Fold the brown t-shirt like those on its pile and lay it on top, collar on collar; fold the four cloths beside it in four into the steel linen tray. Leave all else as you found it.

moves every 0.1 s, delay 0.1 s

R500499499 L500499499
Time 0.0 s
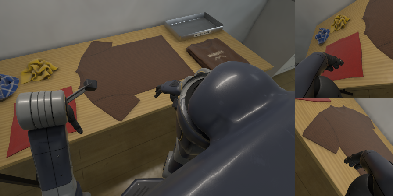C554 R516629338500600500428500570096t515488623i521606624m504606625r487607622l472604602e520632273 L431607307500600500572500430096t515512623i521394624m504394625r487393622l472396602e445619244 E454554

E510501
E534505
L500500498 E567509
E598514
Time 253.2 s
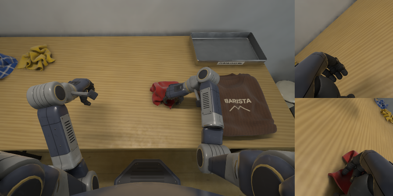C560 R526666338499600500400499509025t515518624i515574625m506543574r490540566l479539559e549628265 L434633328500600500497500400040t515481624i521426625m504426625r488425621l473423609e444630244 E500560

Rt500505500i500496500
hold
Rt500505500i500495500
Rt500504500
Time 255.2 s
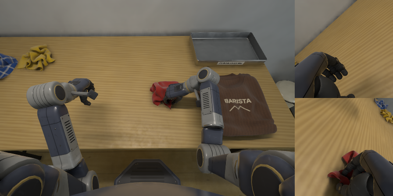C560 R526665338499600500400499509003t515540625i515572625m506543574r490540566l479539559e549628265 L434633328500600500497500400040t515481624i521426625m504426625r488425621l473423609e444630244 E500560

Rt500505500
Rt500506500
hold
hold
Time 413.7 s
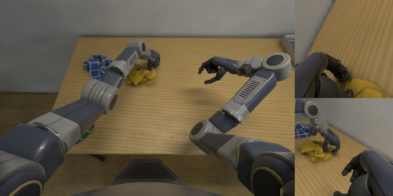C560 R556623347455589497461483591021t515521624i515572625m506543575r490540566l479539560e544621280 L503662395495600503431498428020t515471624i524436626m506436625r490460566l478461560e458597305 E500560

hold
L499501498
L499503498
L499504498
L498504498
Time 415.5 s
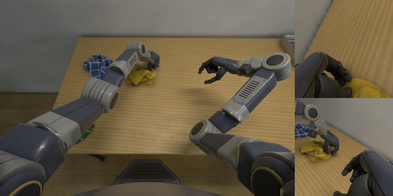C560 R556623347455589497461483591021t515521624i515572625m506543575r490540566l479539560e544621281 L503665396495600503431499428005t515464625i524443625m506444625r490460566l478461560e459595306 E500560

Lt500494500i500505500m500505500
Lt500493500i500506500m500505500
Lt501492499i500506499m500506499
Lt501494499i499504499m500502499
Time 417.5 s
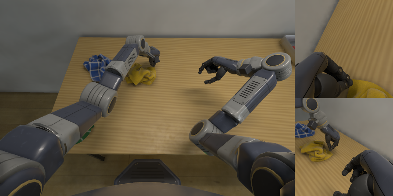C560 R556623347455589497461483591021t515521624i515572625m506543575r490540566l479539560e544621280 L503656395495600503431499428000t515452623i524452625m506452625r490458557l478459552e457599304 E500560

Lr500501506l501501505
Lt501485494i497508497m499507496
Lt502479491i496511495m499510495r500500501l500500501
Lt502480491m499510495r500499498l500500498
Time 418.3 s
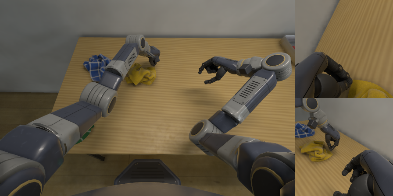C560 R556623347455589497461483591021t515521624i515572625m506543575r490540566l479539560e544621280 L502656395495600503431499428000t516452623i524449625m506451624r490458560l479460554e457599304 E500560

Lt503477487m498512493r500500498
Lt502479489i495512495m499511494
Lt502483492i495508496m499509495
Lt502483492i495509496
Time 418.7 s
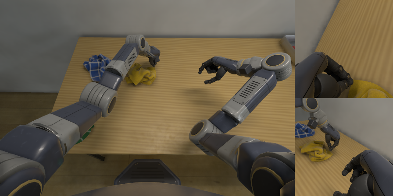C560 R556623347455589497461483591021t515521624i515572625m506543575r490540566l479539560e544621280 L502656395495600503431499428000t514450622i524451625m504452624r490458558l478459553e457599304 E500560

Lt504476486i495514493m501512492
Lt504476487m501512493r500499499l500500499
Lt504478488i495512494m501511494
Lt503481490i495510496m500509495
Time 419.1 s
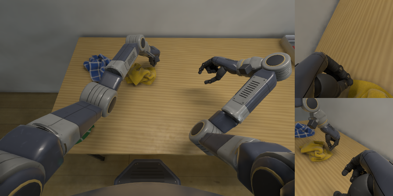C560 R556623347455589497461483591021t515521624i515572625m506543575r490540566l479539560e544621280 L502656395495600503431499428000t515449622i524452625m505453624r490458558l478459553e457599304 E500560

Lt503481490i496511495m500510494
Lt506475485i498516492m501512492
Lt505479489i497513494m501510494
Lt504481490i497512494m500510494
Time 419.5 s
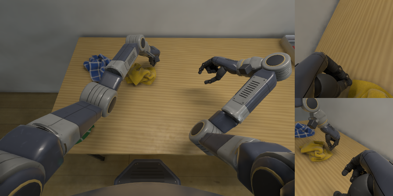C560 R556623347455589497461483591021t515521624i515572625m506543575r490540566l479539560e544621280 L502656395495600503431499428000t516448622i523451625m506452624r490457558l478459552e457599304 E500560

Lt502483491i497511495m499509495
Lt501488494i498510496m499507496r500500501
Lt502485492i497512495m499509495l501500501
Lt503482491i497512495m499510495
Lt502483491m500509495
Lt502485492i497511495
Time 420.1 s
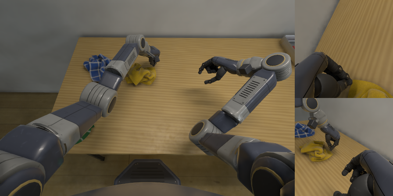C560 R556623347455589497461483591021t515521624i515572625m506543575r490540566l479539560e544621280 L502656395495600503431499428000t517448622i524450626m507452624r490458559l479459553e457599304 E500560

Lt499496498i498507497m498503498r500501500
Lt498498499i498507497m498501499r500501501l500500501
Lt500488494i496511495m499506496
Lt503478487i495515493m499511493
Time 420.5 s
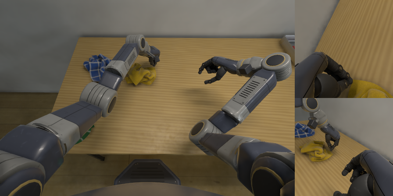C560 R556623347455589497461483591021t515521624i515572625m506543575r490540566l479539560e544621280 L502656395495600503431499428000t516449622i525450625m506452624r490458559l479459554e457599304 E500560

Lt503475485i494516492m499513492r500499499l500500499
Lt503476486m498513493r500499498
Lt504474484i497522490m499513492l500499498
Lt503479488i495515493m499511494r499500498
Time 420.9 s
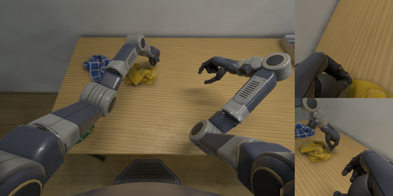C560 R556623347455589497461483591021t515521624i515572625m506543575r490540566l479539560e544621280 L502656395495600503431499428000t516447621i525451625m506453623r490458558l478459553e457599304 E500560

Lt502482491i495512495m499509495
Li496514494
Lt502486492i498512494m499507496r500500501
Lt501493496i498509496m500503498l501501501
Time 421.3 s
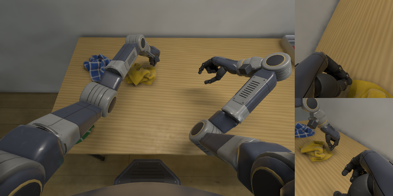C560 R556623347455589497461483591021t515521624i515572625m506543575r490540566l479539560e544621280 L502656395495600503431499428000t515447622i522448626m506457621r489458557l478458552e457599304 E500560

Lt504486493i499512495m500502500r500500502
Lt505474483i495518491m500509495r500500501
Lt504477486i495516492m499507496r500500499l500500499
Lt503482490i496513494m500504498
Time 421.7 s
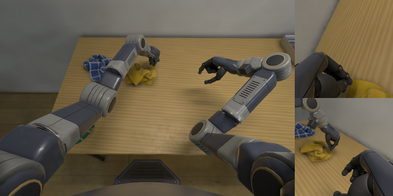C560 R556623347455589497461483591021t515521624i515572625m506543575r490540566l479539560e544621280 L502656395495600503431499428000t515446621i524451625m505459620r490458559l479459553e457599304 E500560

hold
Li495510495
Lt504482489i494510495m500505497
Lt504481487i494511494m500506496
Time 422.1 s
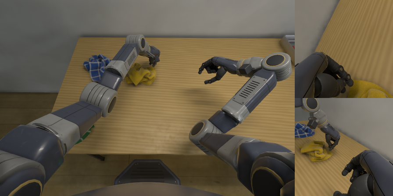C560 R556623347455589497461483591021t515521624i515572625m506543575r490540566l479539560e544621280 L502656395495600503431499428000t515442619i525455623m505459620r490458557l478459552e457599304 E500560

Lt504483489i495510495m500505497r500499499l500499500
Lt502488493i495508496m500504498
Lt503486491i496511494m500504497
Lt505484490i497514493m500504497l501500500
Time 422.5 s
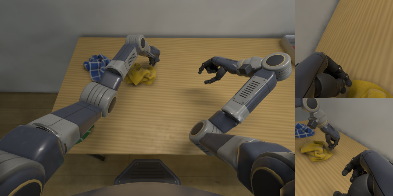C560 R556623347455589497461483591021t515521624i515572625m506543575r490540566l479539560e544621280 L502656395495600503431499428000t514440618i522453624m505460619r490457557l478458552e457599304 E500560

Lt504485491i496512494m500504498
Lt504484490m500505497
Lt504487492i496510495m500504498
Lt503490494i496509496m500503499
Li497510495m500503498
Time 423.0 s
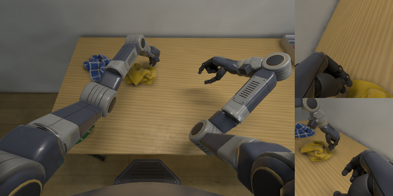C560 R556623347455589497461483591021t515521624i515572625m506543575r490540566l479539560e544621280 L502656395495600503431499428000t514439617i521453624m505460619r490457557l478458552e457599304 E500560

Lt504489493i498512494
hold
Lt505492495i500507497m500502499r500500501
Lt501512505i502487504m501490504r500505505l500502502
Lt499533510i502466506m500464510r500503533l503507517
Lt499558510i500448502m500443509r497473560l501496543
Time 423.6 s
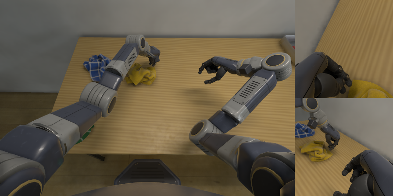C560 R556623347455589497461483591021t515521624i515572625m506543575r490540566l479539560e544621280 L502656395495600503431499428000t515439617i523450625m505459619r490460560l479460553e457599304 E500560

Lt495571506i499456501m499439507r496438557l496462553
Lt498559501i498467496r497433531l491431533
Lt502527495i498486496m499484497r500457505l494445510
Li498491497m500493498r501486498l497473496
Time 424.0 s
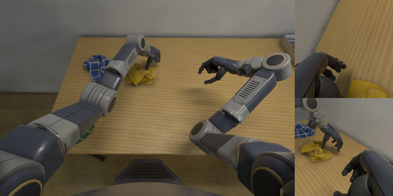C560 R556623347455589497461483591021t515521624i515572625m506543575r490540566l479539560e544621280 L502656395495600503431498428091t513506625i523401626m504398627r487402623l474414609e457598304 E500560

Lt501499500i499498499m500499499r501498499l499499500
L499499498500498500500t500487501i499507500m500509499r500509499l500508503
L500499498500496500500t500484501i500509500m500512500r500511500l500509504
L500500497500493499500t500486500i500508499m500512500r500511500l500508502
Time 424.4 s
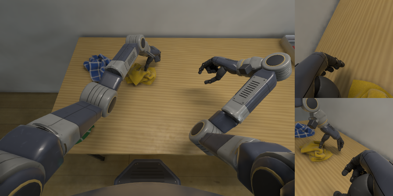C560 R556623347455589497461483591021t515521624i515572625m506543575r490540566l479539560e544621280 L502656395495600503432498426086t515503624i521403627m504401625r487400622l472407607e457599304 E500560

L500501497500490499500t500488500i500508499m500512500r500512500l500513501
L500501496501488500500t500486500i500510500m500512500r500511500l500513500
L501500497501487500500t500486500i500512500m500512500r500511500l500512500
L501501496501486499500t500489500i500512500m500512500r500512500l500505500
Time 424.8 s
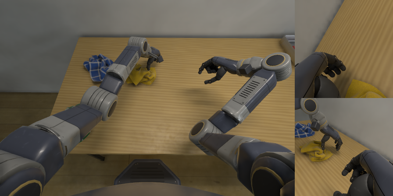C560 R556623347455589497461483591021t515521624i515572625m506543575r490540566l479539560e544621280 L503656394495600502445499417056t515486624i521415626m504416625r487415622l473422609e457603301 E500560

L501501497501485499500t500492500i500512500m500512500r500512500l500505500
L500502496500486500500t500499500i500507500m500505500r500510500
L500501497500486500500t500498500i500505500m500505500
L500501497501486499500t500497499i500503499m500502499
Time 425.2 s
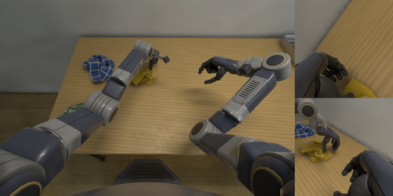C560 R556623347455589497461483591021t515521624i515572625m506543575r490540566l479539560e544621280 L503657393496600502464500407035t515478624i521428626m504427625r487428622l472428609e458605299 E500560

L500501496501486499500t500501500i500501500m500501500
L500501496500486500500t500496499i500503499m500501499
L501501497500485500500t501486497i500508499m500504499
L501501497501486500500t500499500i501500500m500500501
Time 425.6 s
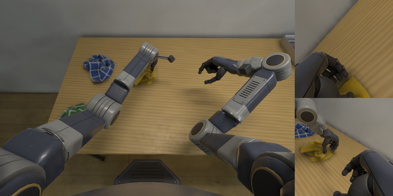C560 R556623347455589497461483591021t515521624i515572625m506543575r490540566l479539560e544621280 L504658392496600502485501401030t515475624i521431625m504430625r487430622l472428609e461605298 E500560

L500501497501488500500t501493499i500503500m500502500
L500501497500491499500t499507502i500496501m500499501
L499500498500493499500
L499499498501496500500
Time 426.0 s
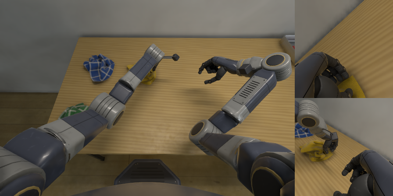C560 R556623347455589497461483591021t515521624i515572625m506543575r490540566l479539560e544621280 L504659392497600502501502400024t515471624i521433625m504431625r487430622l472428609e463604298 E500560

hold
L499499498500499500500
hold
hold
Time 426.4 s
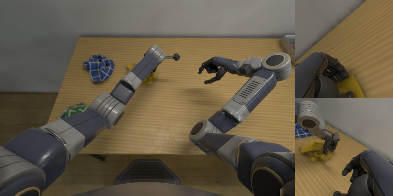C560 R556623347455589497461483591021t515521624i515572625m506543575r490540566l479539560e544621280 L504659391496600502505502400029t515475624i521431625m504431625r487430622l472428609e463604298 E500560

L500502499
L500504499500499500500
L500507499500497499500
L499508500500496499500
